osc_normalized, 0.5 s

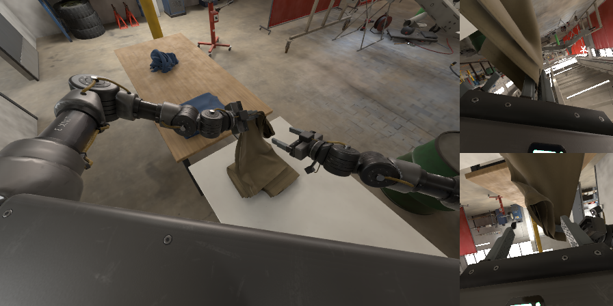R 518 -147 310, 67 63 -39, -68 73 0, 86. L 587 -26 339, 65 -69 -32, 71 40 58, 6. Base. Head 8 58. Camera 118 9 778, 53 7 -85, 14 -99 0

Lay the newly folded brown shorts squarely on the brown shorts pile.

[0.155, 0.207, -0.155, -0.047, 0.053, 0.001, -0.47, 0.000, 0.000, 0.000, 0.000, 0.000, 0.000, 0.91, 0.000, 0.000, 0.000, 0.000, 0.000]
